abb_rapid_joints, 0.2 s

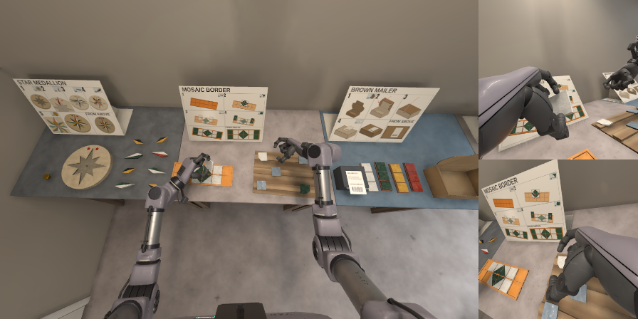R joints 13 10 94 46 -77 28, 528 -180 169, -18 76 -63, 95 -4 -32, 32, tips 16 14 110, 24 79 111, 5 43 74, -11 40 66, -27 38 59. L joints -7 11 100 96 -41 -55, 484 122 174, 38 -75 -54, -72 13 -69, 26, tips 14 -19 109, 23 -75 110, 5 -45 63, -12 -43 56, -28 -40 51. Torso joints 613. Base. Head -2 68. Camera 217 -2 881, 37 -1 -93, -3 -100 0
T_ROB_R: MoveAbsJ [12.7,9.7,93.7,46.4,-77.2,28.0], vmax, fine, tool0;
T_ROB_R: g_MoveTo 31.8;
T_ROB_R: Set_thumb [15.7,14.1,109.9];
T_ROB_R: Set_index [23.8,78.8,111.2];
T_ROB_R: Set_middle [5.0,43.0,74.0];
T_ROB_R: Set_ring [-11.3,40.3,65.8];
T_ROB_R: Set_little [-27.1,37.6,59.1];
T_ROB_L: MoveAbsJ [-6.8,11.2,100.1,95.7,-40.7,-54.8], vmax, fine, tool0;
T_ROB_L: g_MoveTo 26.2;
T_ROB_L: Set_thumb [14.4,-18.8,108.7];
T_ROB_L: Set_index [23.4,-74.6,109.6];
T_ROB_L: Set_middle [5.0,-45.4,62.7];
T_ROB_L: Set_ring [-11.8,-43.3,56.0];
T_ROB_L: Set_little [-27.6,-39.6,50.8];
Set_torso [613.0];
Set_base [0.0,0.0,0.0];
Set_head [-2.0,68.0];

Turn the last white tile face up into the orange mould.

T_ROB_R: MoveAbsJ [12.5,10.2,93.0,38.7,-75.8,24.6], vmax, fine, tool0;
T_ROB_R: g_MoveTo 32.2;
T_ROB_R: Set_thumb [15.8,14.0,109.9];
T_ROB_R: Set_index [23.5,79.0,111.1];
T_ROB_R: Set_middle [5.0,43.0,74.1];
T_ROB_R: Set_ring [-11.6,40.4,65.0];
T_ROB_R: Set_little [-27.2,38.0,58.9];
T_ROB_L: MoveAbsJ [-8.8,9.5,104.3,77.5,-38.7,-41.7], vmax, fine, tool0;
T_ROB_L: g_MoveTo 10.7;
T_ROB_L: Set_thumb [16.1,-29.9,105.7];
T_ROB_L: Set_index [22.5,-63.8,106.0];
T_ROB_L: Set_middle [5.0,-44.7,63.3];
T_ROB_L: Set_ring [-11.7,-43.4,56.0];
T_ROB_L: Set_little [-27.4,-39.7,50.8];
